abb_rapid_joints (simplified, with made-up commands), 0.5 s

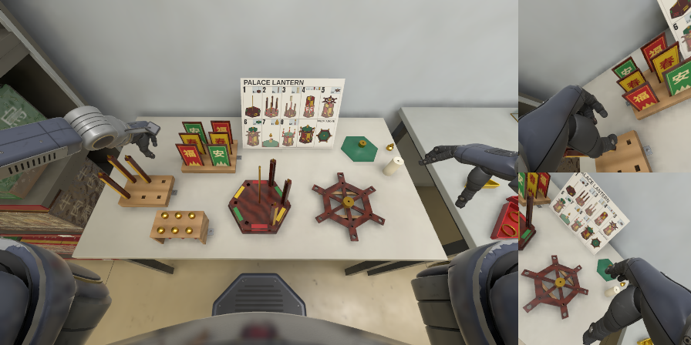R joints 92 46 -41 110 69 -107 -25, 346 -431 336, 0 1 -100, 97 26 1, 96, tips 15 -12 123, 21 106 124, 4 106 125, -13 107 122, -28 104 102. L joints 69 96 -111 101 59 -41 56, 515 337 245, 0 1 -100, -99 -11 0, 19, tips 15 -23 124, 15 -71 125, 6 -43 74, -10 -40 66, -21 -39 60. Torso joints 686. Base. Head 0 57. Camera 102 0 753, 54 0 -84, 0 -100 0
T_ROB_R: MoveAbsJ [91.9,46.1,-40.5,110.3,69.3,-106.8,-24.8], v10, fine, tool0;
T_ROB_R: g_MoveTo 96.0;
T_ROB_R: Set_thumb [15.0,-12.1,123.1];
T_ROB_R: Set_index [21.1,105.7,124.2];
T_ROB_R: Set_middle [4.0,106.3,125.3];
T_ROB_R: Set_ring [-12.5,106.7,121.6];
T_ROB_R: Set_little [-28.1,104.4,102.2];
T_ROB_L: MoveAbsJ [69.2,96.3,-111.5,100.9,59.3,-41.4,56.2], v10, fine, tool0;
T_ROB_L: g_MoveTo 19.0;
T_ROB_L: Set_thumb [15.2,-22.9,124.1];
T_ROB_L: Set_index [15.1,-70.6,125.4];
T_ROB_L: Set_middle [6.4,-43.1,74.2];
T_ROB_L: Set_ring [-9.8,-40.0,66.1];
T_ROB_L: Set_little [-21.4,-38.6,59.8];
Set_torso [685.8];
Set_base [0.0,0.0,0.0];
Set_head [0.0,57.3];

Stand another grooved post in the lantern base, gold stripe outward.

T_ROB_R: MoveAbsJ [91.7,46.4,-40.4,110.2,69.4,-106.9,-24.6], v10, fine, tool0;
T_ROB_R: Set_thumb [14.9,-12.0,123.1];
T_ROB_L: MoveAbsJ [76.5,93.4,-113.4,83.8,90.3,-30.5,9.0], v300, fine, tool0;
T_ROB_L: g_MoveTo 18.8;
T_ROB_L: Set_thumb [14.9,-23.4,124.1];
T_ROB_L: Set_index [15.0,-70.1,125.4];
T_ROB_L: Set_middle [6.4,-43.3,74.5];
T_ROB_L: Set_ring [-9.8,-39.9,66.1];
T_ROB_L: Set_little [-21.2,-38.6,59.8];
Set_torso [684.4];
Set_head [0.2,57.2];
